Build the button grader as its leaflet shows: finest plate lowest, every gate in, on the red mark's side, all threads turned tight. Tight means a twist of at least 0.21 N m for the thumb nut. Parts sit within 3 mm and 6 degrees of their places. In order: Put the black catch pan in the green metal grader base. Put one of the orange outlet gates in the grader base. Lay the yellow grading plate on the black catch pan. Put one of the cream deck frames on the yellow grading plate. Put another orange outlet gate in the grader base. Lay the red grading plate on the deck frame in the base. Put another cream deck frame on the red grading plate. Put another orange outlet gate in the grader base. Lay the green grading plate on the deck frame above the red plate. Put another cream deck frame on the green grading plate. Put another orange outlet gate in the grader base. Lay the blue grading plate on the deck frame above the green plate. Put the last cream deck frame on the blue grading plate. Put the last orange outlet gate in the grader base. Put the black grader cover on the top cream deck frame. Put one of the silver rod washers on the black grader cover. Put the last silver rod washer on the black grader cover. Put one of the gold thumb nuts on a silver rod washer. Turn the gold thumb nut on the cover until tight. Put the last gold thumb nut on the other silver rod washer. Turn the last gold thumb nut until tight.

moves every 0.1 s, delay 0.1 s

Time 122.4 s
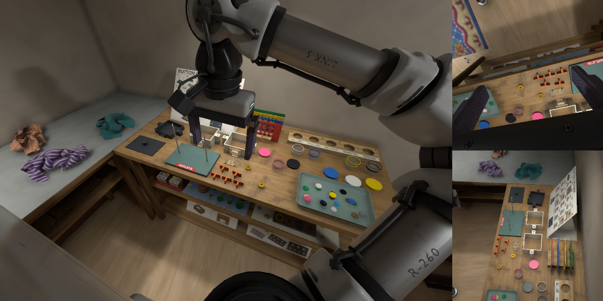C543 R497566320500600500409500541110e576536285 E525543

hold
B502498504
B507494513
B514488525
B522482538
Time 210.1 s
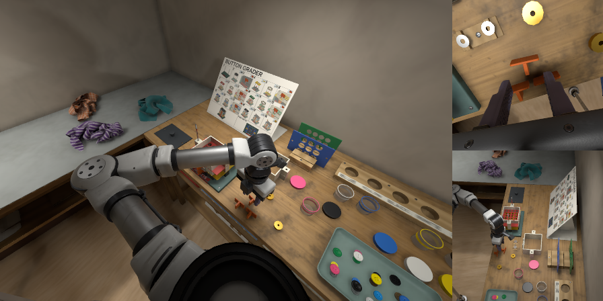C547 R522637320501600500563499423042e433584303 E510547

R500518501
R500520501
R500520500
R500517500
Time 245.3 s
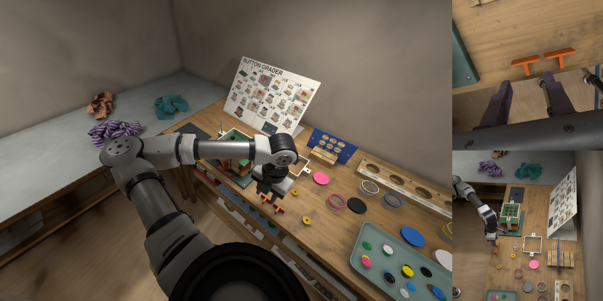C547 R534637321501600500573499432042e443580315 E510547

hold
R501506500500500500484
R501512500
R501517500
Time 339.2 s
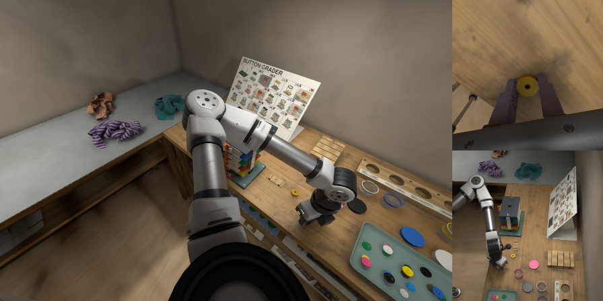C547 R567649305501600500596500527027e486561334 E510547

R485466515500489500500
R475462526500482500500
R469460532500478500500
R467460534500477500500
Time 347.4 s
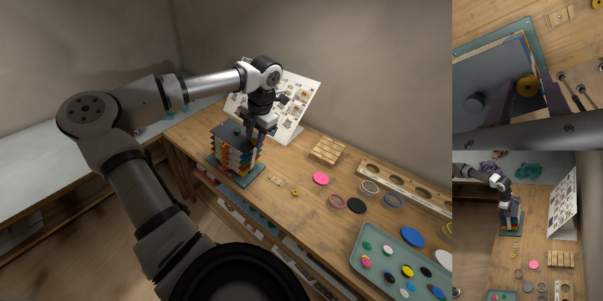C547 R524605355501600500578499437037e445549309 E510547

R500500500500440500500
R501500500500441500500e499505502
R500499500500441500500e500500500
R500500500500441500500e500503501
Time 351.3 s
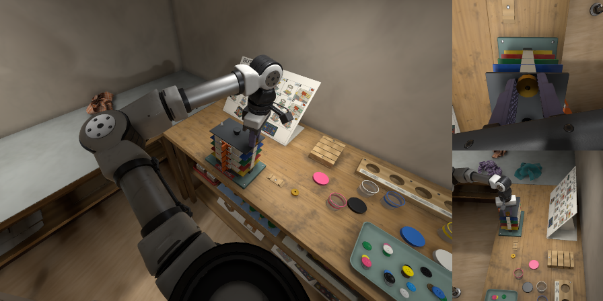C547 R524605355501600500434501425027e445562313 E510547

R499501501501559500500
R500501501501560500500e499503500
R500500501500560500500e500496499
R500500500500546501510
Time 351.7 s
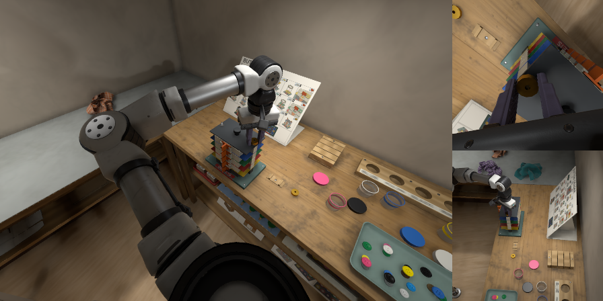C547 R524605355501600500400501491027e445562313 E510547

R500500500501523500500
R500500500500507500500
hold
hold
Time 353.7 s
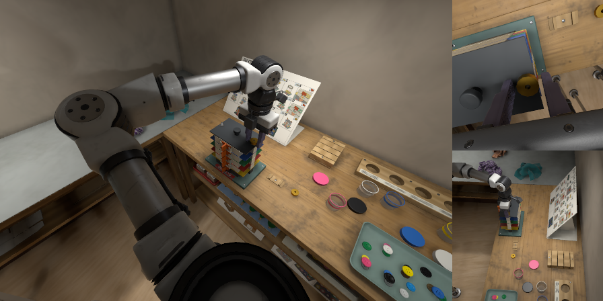C547 R524605355501600500584499446037e445550310 E510547

R500500500500441500500e500499499
R500499500500441500500e500497499
R500500500500441500500e500502501
R500500500500441500500e500499500
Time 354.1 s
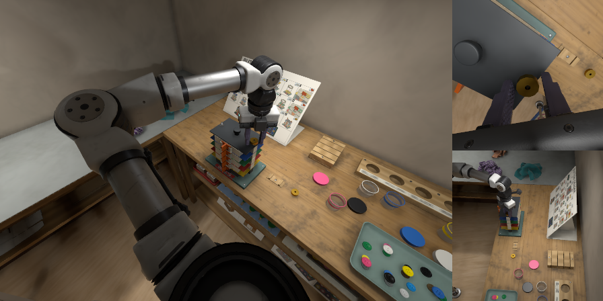C547 R524605355501600500598499518037e445549309 E510547

R501501500500441500500e500503501
R500500500500441500500e500500500
R500500500500441500500e500500500
R499499500500453500500e499504501
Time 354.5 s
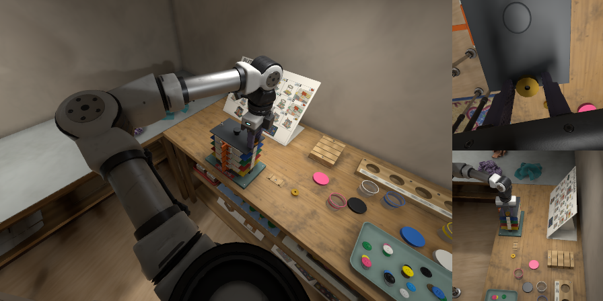C547 R524605355501600500542499591037e445549309 E510547

R500500500500476500500
hold
hold
hold
R500500500500500500480
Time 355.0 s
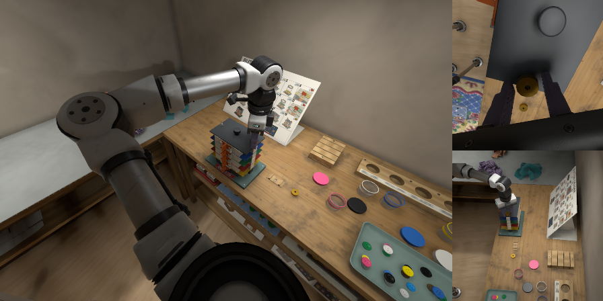C547 R524605355501600500522499598037e445550310 E510547

hold
hold
hold
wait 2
R500500500500513500500
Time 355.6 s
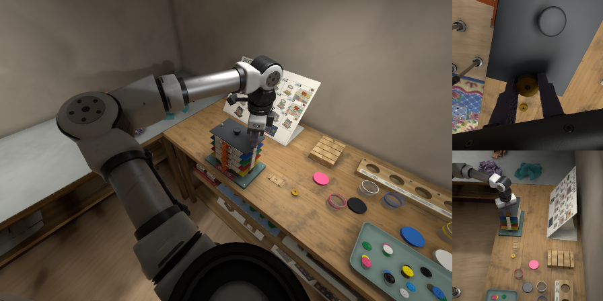C547 R524605355501600500522499598027e445550310 E510547

R500500500500536500500
R500500500500552500500e499519507
R500500500500558500500
R500500500500559500500
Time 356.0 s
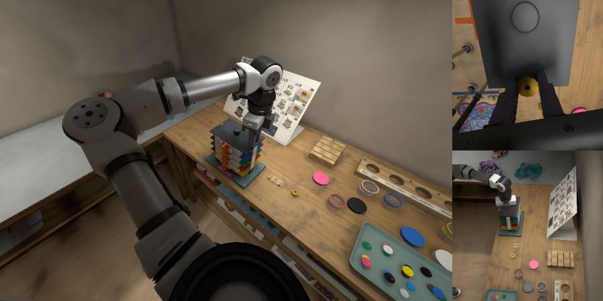C547 R524605355501600500569499573027e445556312 E510547

R500500500500559500500
R500500500500559500500
R500500500500559500500e501505502
R500500500500560500500e500500500
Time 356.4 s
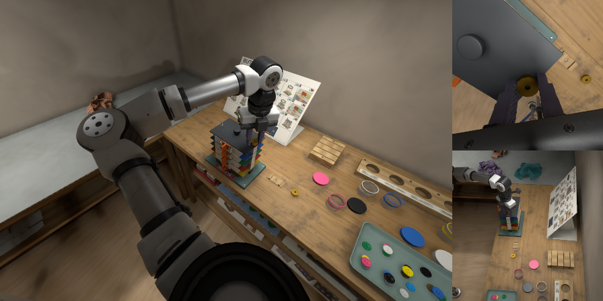C547 R524605355501600500600499496027e445561313 E510547

R500501500500560500500
R500501500500559500500e501502501
R500501500500559500500e500497499
R500501500500559500500
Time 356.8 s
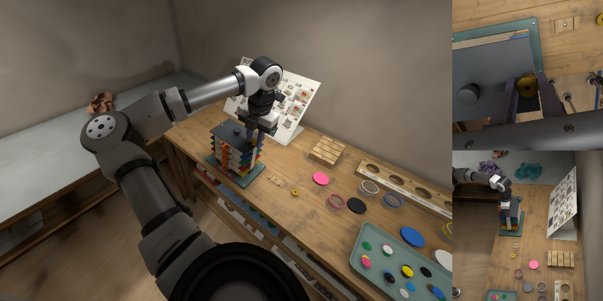C547 R524605355501600500562499422027e445561313 E510547

R500501500500559500500e500500500
R500501500500559500500e500496499
R500501500500560500500
R500501500500560500500e499503500
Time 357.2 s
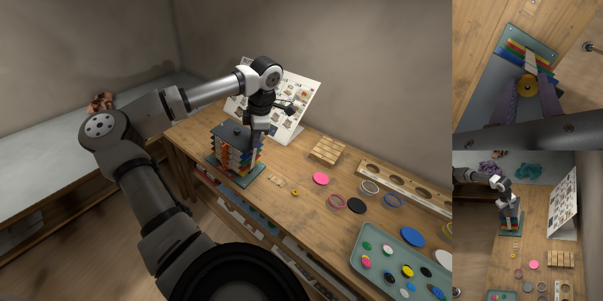C547 R524606355501600500492500400027e445561313 E510547

R500501500500559500500e500497499
R500501500500559500500
R500501500500559500500e500504501
R500501500500559500500e500497499
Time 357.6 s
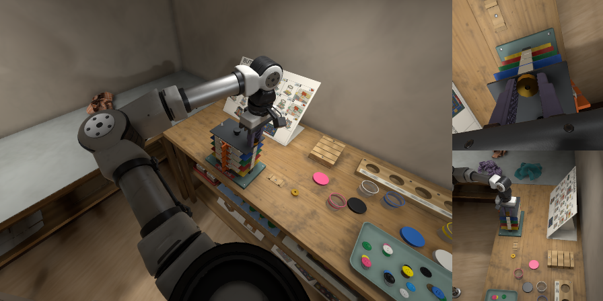C547 R524606355501600500414501450027e445562314 E510547

R500501500500559500500
R500501500500547500510
R500501500500524500500
R500501500500507500500
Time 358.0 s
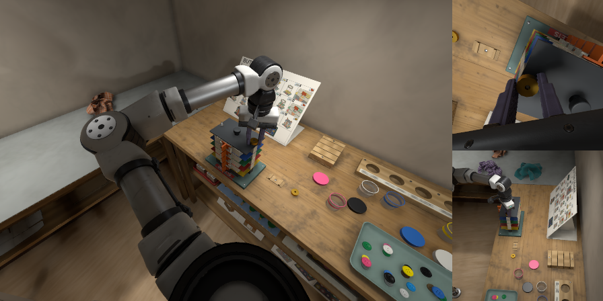C547 R524605355501600500402501520027e445563314 E510547

hold
R500500500500487500500
R500500500500464500500
R500499500500447500500
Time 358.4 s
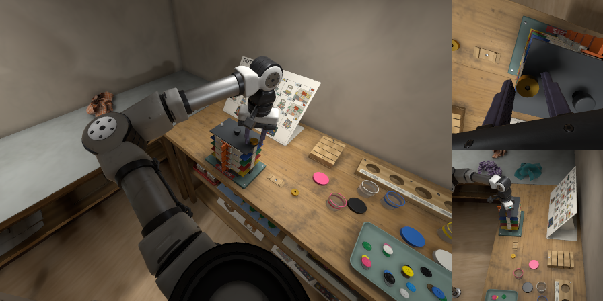C547 R524606355501600500400501509037e445562314 E510547

R500499500500441500500
R500500500500441500500
R500500500500441500500
R500499500500441500500
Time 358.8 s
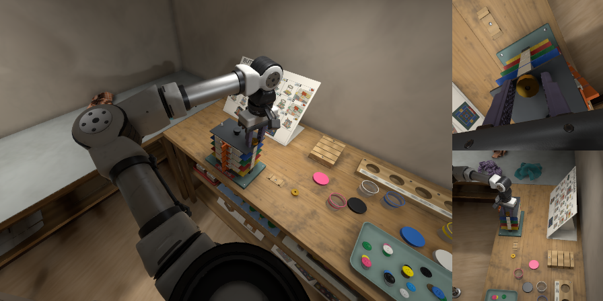C547 R524606355501600500420501440037e445557312 E510547

R499500500500441500500
R499500501500441500500
R500500500500441500500e500494498
R501500500501441500500
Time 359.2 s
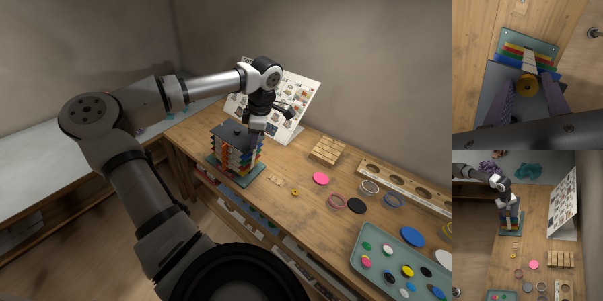C547 R524606355501600500503500400037e445549310 E510547

R501500500501441500500e499502500
R500499500500440500500e499501499
R500500500500441499500e499505501
R499500500500441500500e499501500
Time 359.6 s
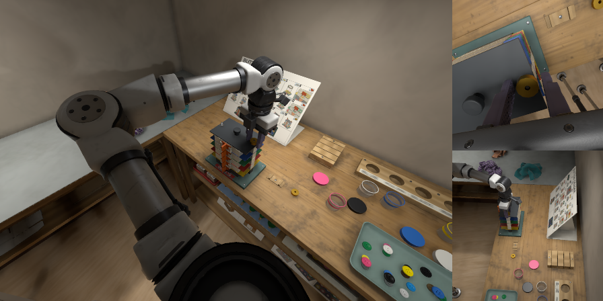C547 R524605355501600500578499437037e445549310 E510547

R500500500500441500500e500499500
R500500500500441500500e500500500
R500500500500441500500e501497499
R500500500500441500500e500503501
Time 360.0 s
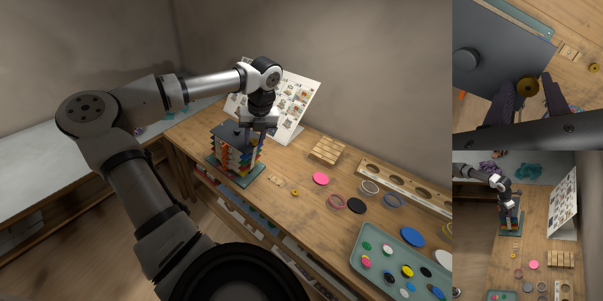C547 R524606355501600500598499517037e445549309 E510547

R500500500500440500500
R500500500500440500500e500502501
R500500500500441500500e500501501
R501500500500454500500
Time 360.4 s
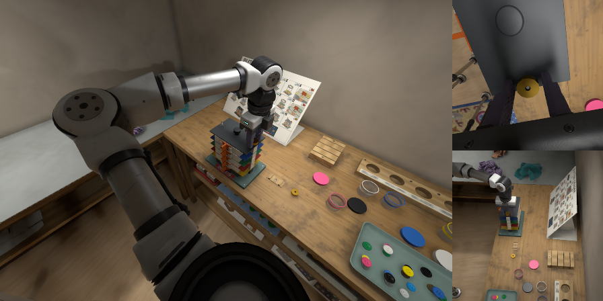C547 R524606355501600500551499586037e445550310 E510547

R500500500500476500500
hold
hold
hold
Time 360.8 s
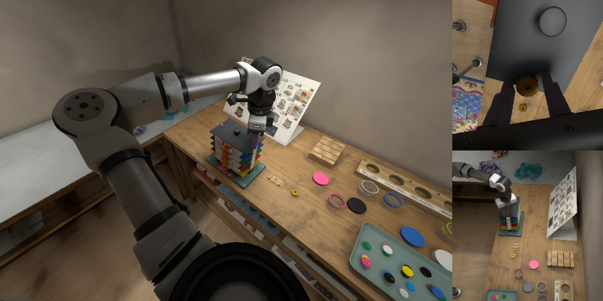C547 R524606355501600500521499598037e446548309 E510547

R500500500500501500480
hold
R500500500500500500500
hold
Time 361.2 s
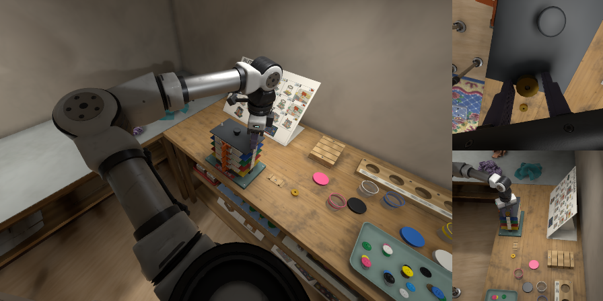C547 R524606355501600500522499598035e445548309 E510547

hold
hold
R500500500500513500500
R500500500500535500500
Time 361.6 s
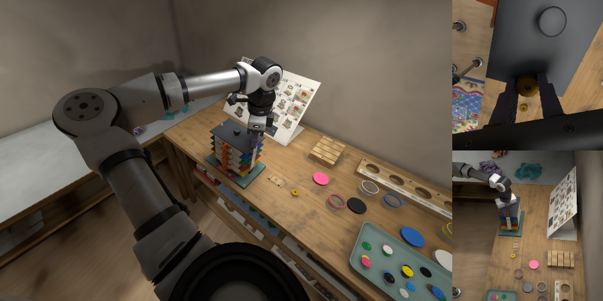C547 R524606355501600500523499597027e445548309 E510547

R500500500500552500500e498519506
R500500500500559500500
R500500500500559500500
R500500500500559500500
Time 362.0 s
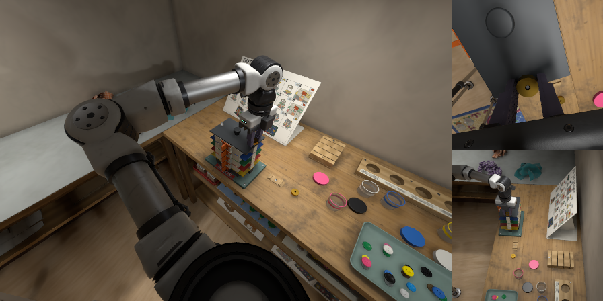C547 R524605355501600500583499556027e445554311 E510547

R500501500500559500500
R500501500500560500500
R500501500500559500500
R500501500500559500500e501501501
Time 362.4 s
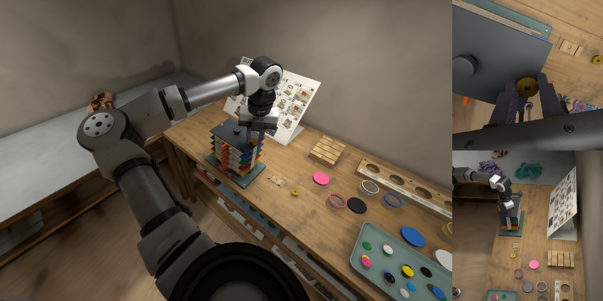C547 R524605355501600500597499474027e445560313 E510547

R500501500500559500500
R500501500500559500500e500500500
R500501500500560500500e500496499
R500501500500560500500
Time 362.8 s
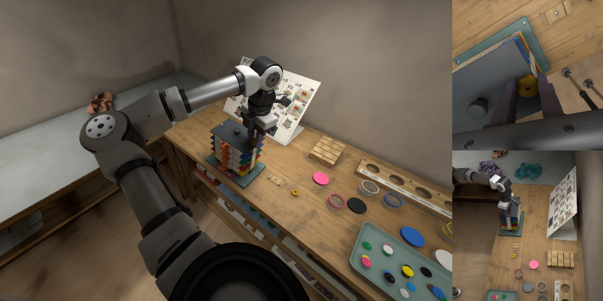C547 R524606355501600500534500406027e445561313 E510547

R500501500500559500500e500504501
R500501500500559500500e500497499
R500501500500559500500
R500501500500559500500
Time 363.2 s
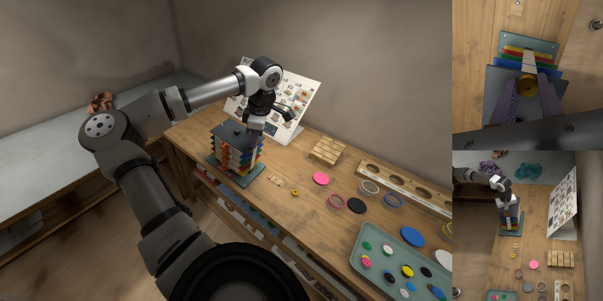C547 R524606355501600500451501413027e445561314 E510547

R500501500500560500500e501498500
R500501500500560500500
R500501500500559500500
R500501500500559500500e500497499
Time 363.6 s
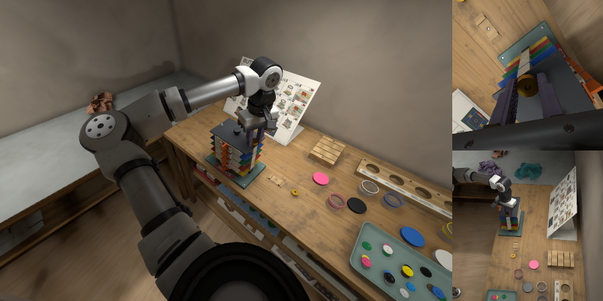C547 R524606355501600500402501480027e445563314 E510547

R500501500500547500510
R500501500500524500500e499495498
hold
hold
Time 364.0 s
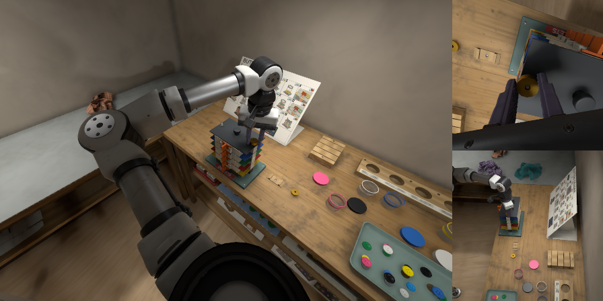C547 R524606355501600500403501522027e445561313 E510547

hold
hold
R500499500500487500500
R500499500500464500500
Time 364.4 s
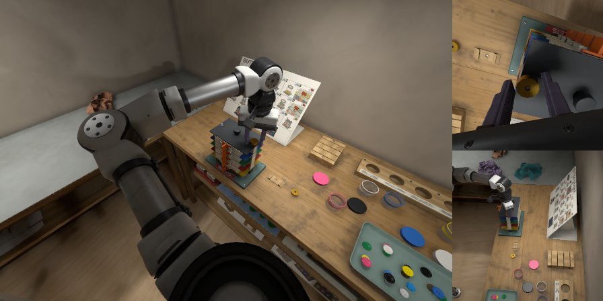C547 R524606355501600500401501516037e445560313 E510547

R500500500500447500500
R500500500500442500500
R500500501500441500500
R500500501500441500500
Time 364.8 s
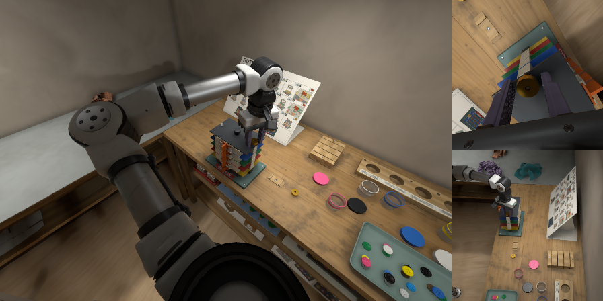C547 R524606355501600500420501440037e445554311 E510547

R499500500500441500500
R499500500500441500500e500491496
R500500500500441500500e499497498
R501500500500441500500e499499499
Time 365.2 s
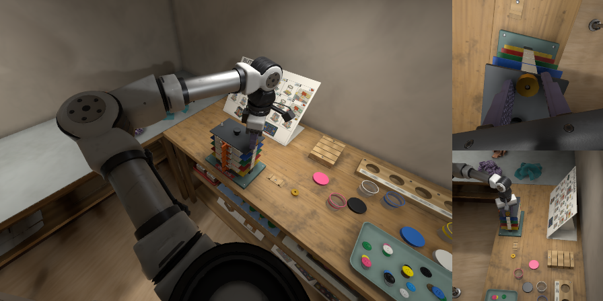C547 R524606355501600500482500402037e445550310 E510547

R501499500501441500500e499501500
R500499500501441500500
R500500500500441500500e498503500
R500500500500440500500
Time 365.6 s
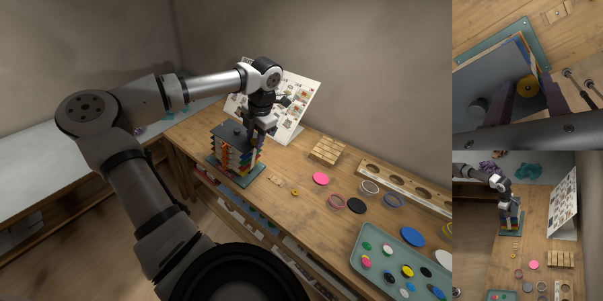C547 R524606355501600501562500422037e445549310 E510547

R500501500500440500500e500500500
R500500500500441500500e499501500
R500500500500441499500e499500499
R500500500500441500500e499502500
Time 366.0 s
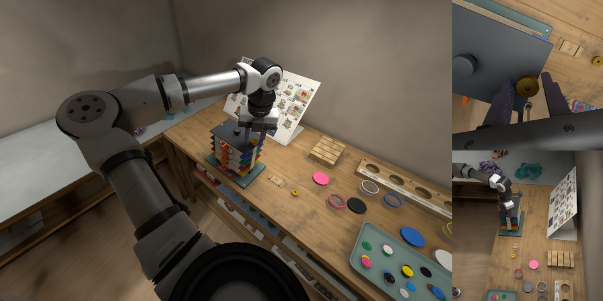C547 R524606355501600500600499507037e445549309 E510547

R500500500500441500500
R500500500500441500500e500503501
R500499500500441500500e500500500
R500501500500441500500e500504502
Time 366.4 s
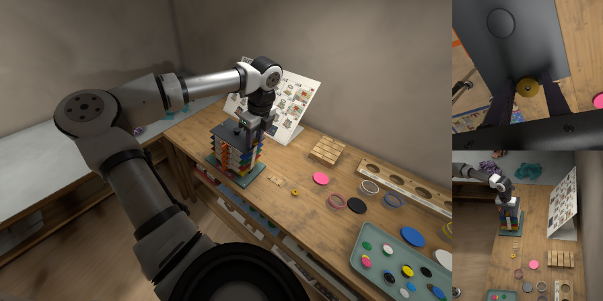C547 R524606355501600500560499580037e445549310 E510547

R500500500500453500500e500504502
R500500500500476500500
R500500500
hold
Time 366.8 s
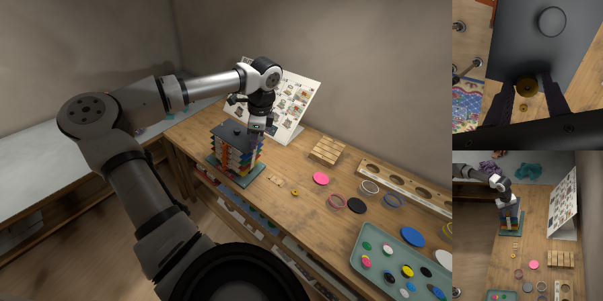C547 R524606355501600500521499598037e445550310 E510547

hold
R500500500500500500480
hold
hold
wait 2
